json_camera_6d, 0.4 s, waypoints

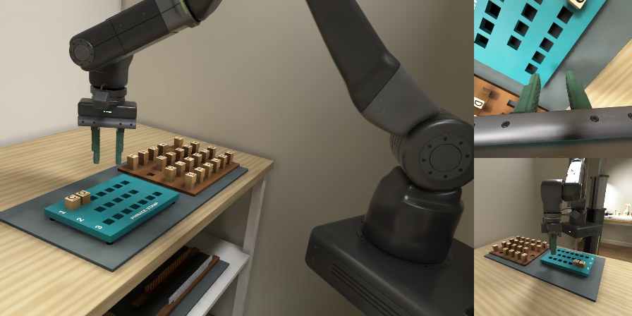R -275 -1 815, -13 93 34, -96 -4 -27, 33. Base. Camera 403, 13 -93 -34
{"arm": {"position": [-0.275, -0.001, 0.815], "rotation": [0.234, 0.362, -0.902, -0.963, -0.038, -0.265], "gripper": 0.033}, "base": [0.000, 0.000, 0.000]}

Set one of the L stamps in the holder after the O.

{"arm": {"position": [-0.261, -0.027, 0.907], "rotation": [0.774, 0.315, -0.549, -0.618, 0.189, -0.763], "gripper": 0.033}, "base": [0.000, 0.000, 0.000]}
